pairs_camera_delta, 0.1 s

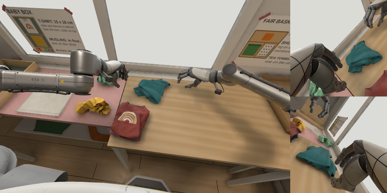R 222 -76 744, -42 36 83, -76 -64 -11, 37, tips 14 24 134, 25 77 135, 6 78 135, -11 79 131. L -118 -74 634, 8 54 83, -48 75 -45, 36, tips 14 -25 134, 25 -77 135, 6 -77 135, -11 -78 131. Base. Head 9 52. Camera 1485, 0 -62 -79

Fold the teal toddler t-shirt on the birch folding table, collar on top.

R: position x=-24 y=+1 z=+21 rotation rx=+1.7 ry=-6.1 rz=-2.5 grip=+3 thumb thumb_x=+0 thumb_y=-2 thumb_z=+0 index index_x=+0 index_y=+2 index_z=+0 middle middle_x=+0 middle_y=+1 middle_z=+0 ring ring_x=+0 ring_y=+0 ring_z=+0 | L: position x=+0 y=+0 z=+0 rotation rx=-0.1 ry=+0.0 rz=+0.0 grip=-1 thumb thumb_x=+0 thumb_y=+0 thumb_z=-1 index index_x=+0 index_y=+0 index_z=+0 middle middle_x=+1 middle_y=+0 middle_z=+0 | base forward=+0 left=+0 turn_left=+0.0
